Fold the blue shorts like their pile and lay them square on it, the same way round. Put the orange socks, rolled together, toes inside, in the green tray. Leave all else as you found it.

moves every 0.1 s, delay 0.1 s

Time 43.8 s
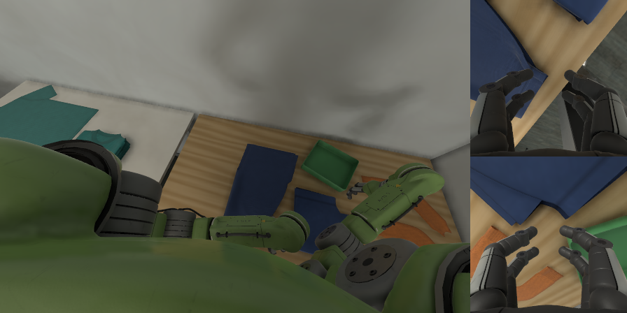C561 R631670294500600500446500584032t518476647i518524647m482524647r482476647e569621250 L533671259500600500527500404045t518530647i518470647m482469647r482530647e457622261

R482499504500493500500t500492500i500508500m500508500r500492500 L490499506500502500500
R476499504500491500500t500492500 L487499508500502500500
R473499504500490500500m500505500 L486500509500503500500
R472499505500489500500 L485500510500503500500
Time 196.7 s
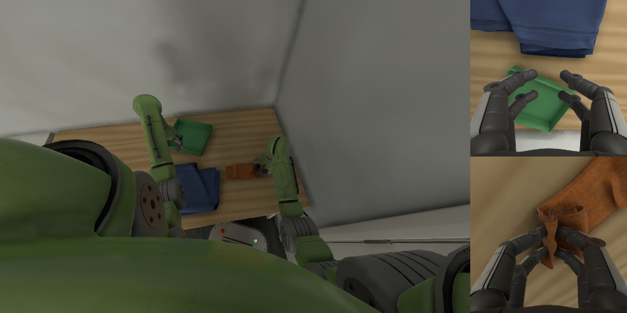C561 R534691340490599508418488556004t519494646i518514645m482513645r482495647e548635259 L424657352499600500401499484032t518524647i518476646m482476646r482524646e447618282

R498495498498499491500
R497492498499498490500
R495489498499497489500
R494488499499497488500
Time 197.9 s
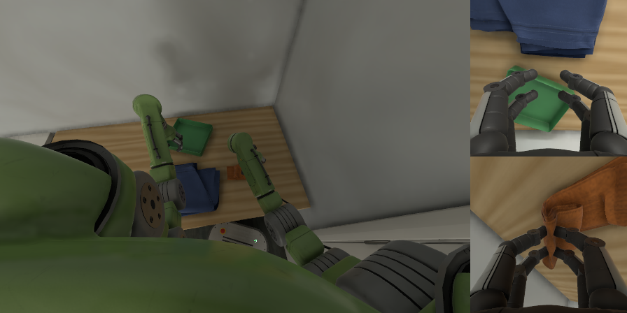C561 R527679340544589510416537540004t519493646i518513645m482512645r482494647e534628265 L424657352499600500401499484032t518524647i518476646m482476646r482524646e447618282

R488493499500489489500
R487493499500489488500
R486494499500489488500
R486496499500489489500t499526483
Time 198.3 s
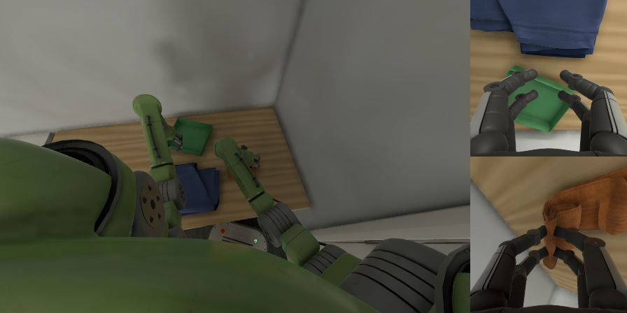C561 R521676340556581518418551526004t519493646i518513645m482512645r482494647e530626265 L424657352499600500401499484032t518524647i518476646m482476646r482524646e447618282

R486500498498488490500
R485502499496488491500
R485504499495488491500
R484504499495488491500
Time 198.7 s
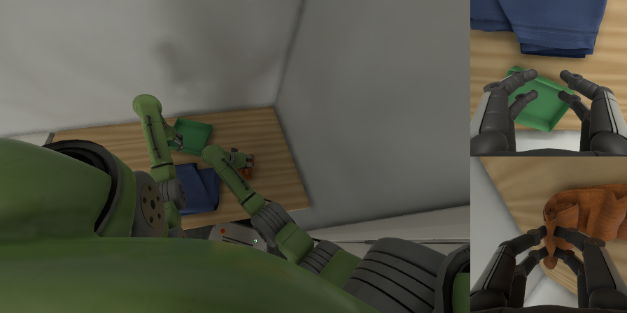C561 R515676340563573525423563510004t519493646i518513645m482512645r482495647e525625265 L424657352499600500401499484032t518524647i518476646m482476646r482524646e447618282

R485506498494489491500
R486506499494489492500
R488507499494490494500
R489507499493492496500
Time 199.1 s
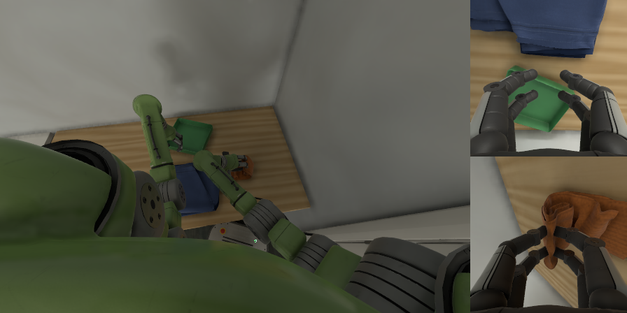C561 R509679340568568529431572492004t519494646i518513645m482512645r482495647e519624267 L425657352499600500401499484032t518524647i518476646m482476646r482524646e448618282

R490507499493493496500
R491507499494493496500
R493507499495494497500
R495506499496496498500
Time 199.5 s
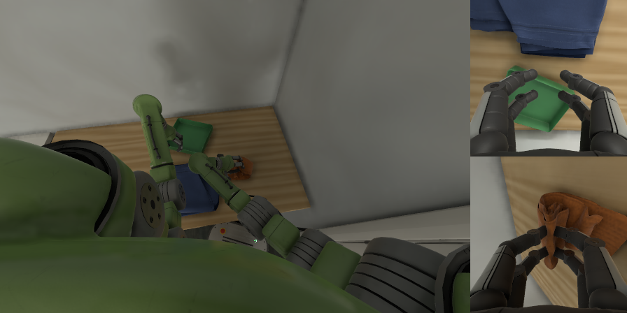C561 R505682340569566529437575479004t519494646i518513645m482512645r482495647e515622269 L425657352499600500401499484032t518524647i518476646m482476646r482524646e448618282

R497503499
R499500499499499500500
hold
hold
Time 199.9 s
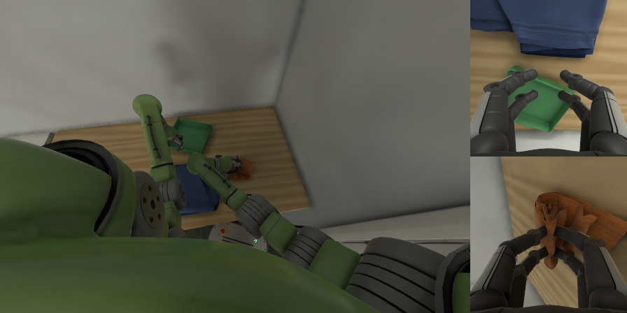C561 R504683340569567529438575476004t519494646i518513645m482512645r482495647e514622270 L425657352499600500401499484032t518524647i518476646m482476646r482524646e448618282

hold
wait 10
R503497499503501499500
R504494499506503498500
R505492498507505497500
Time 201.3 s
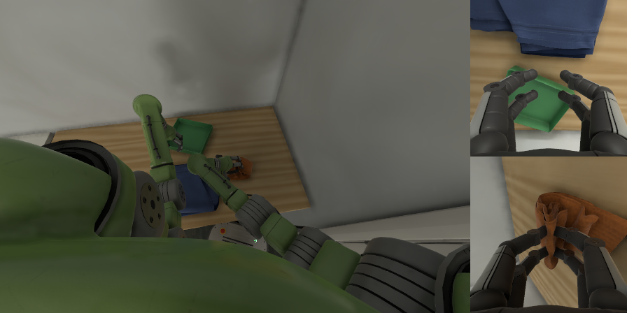C561 R505682340570564530438576481004t519494646i518513645m482512645r482495647e514622269 L425657352499600500401499484032t518524647i518476646m482476646r482524646e448618282

R507490498509507497500
R509491499510508496500
R510491499510508496500
R511491499509510496500
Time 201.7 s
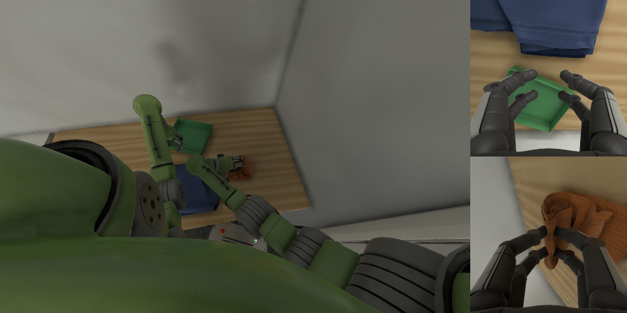C561 R508678340576557531441581498004t519493646i518513645m482512645r482494647e514622270 L425657352499600500401499484032t518524647i518476646m482476646r482524646e448618282

R512492498508511496500
R513493499507511495500
R514495499507511495500
R515498499506511496500
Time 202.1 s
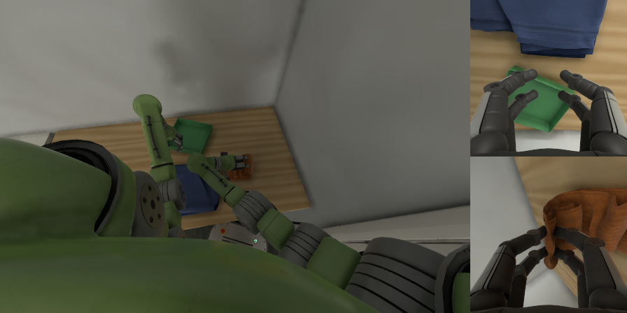C561 R513675340584548523447583517004t519493646i518513644m482512645r482494647e512619273 L425657352499600500401499484032t518524647i518476646m482476646r482524646e448618282

R516500499505510496500
R515501499503508496500
R512502499502507497500
R507504499500504499500
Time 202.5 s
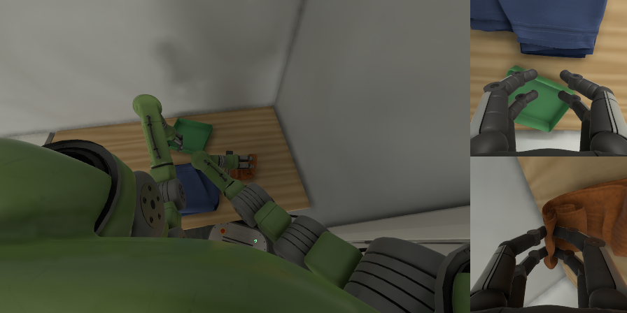C561 R519676340589543515455585527003t518493646i518513644m482512645r482494647e511617278 L425657352499600500401499484032t518524647i518476646m482476646r482524646e448618282

R503506499
R502505498499500500500
hold
hold
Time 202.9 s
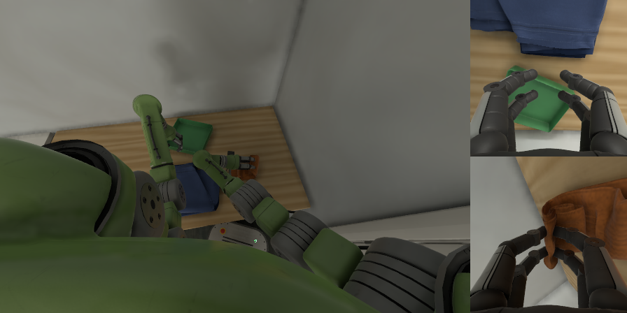C561 R520678340589543513455585526003t518493646i518513644m482512645r482494647e510617280 L425657352499600500401499484032t518524647i518476646m482476646r482524646e448618281

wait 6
R506498499
R512498499500501499500
R516498499
R518498499500501498500
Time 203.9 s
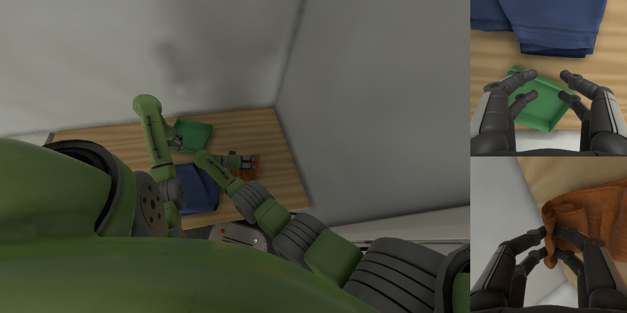C561 R523678340590542512456586527003t518493646i518513644m482512645r482494647e513619278 L425657352499600500401499484032t518524647i518476646m482476646r482524646e448618282

R521498499
R523498499500501497500e512503497 Le500501501
R524498498501501495500
R524499498501502494500
